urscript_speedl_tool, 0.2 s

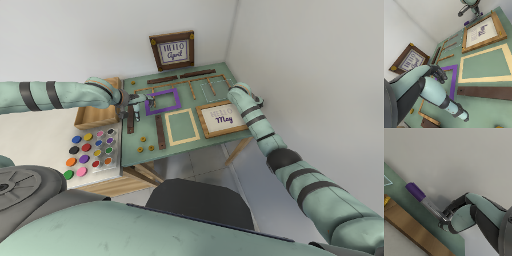R 308 531 423, 20 98 6, 95 -21 23, 12, tips 12 26 104, 17 51 105, 4 51 105. L -209 444 347, 4 100 -3, -57 0 -82, 67, tips 14 11 103, 19 -67 88, 4 -71 94. Base. Head 10 53. Camera 571, -2 86 51, 100 2 0

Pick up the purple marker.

speedl(in_tool([0.018, -0.053, -0.153, -0.28, 0.08, -0.33]), a=5) # right
rq_move(255) # right
set_thumb([0.000, 0.000, 0.000]) # right
set_index([0.000, 0.000, 0.000]) # right
set_middle([0.000, 0.000, 0.000]) # right
speedl(in_tool([0.032, -0.027, 0.013, 0.01, 0.35, -0.14]), a=5) # left
rq_move(42) # left
set_thumb([0.000, 0.000, 0.000]) # left
set_index([0.000, 0.000, 0.000]) # left
set_middle([0.000, 0.000, 0.000]) # left
set_base([0.000, 0.000, 0.00])
set_head([0.00, 0.00])
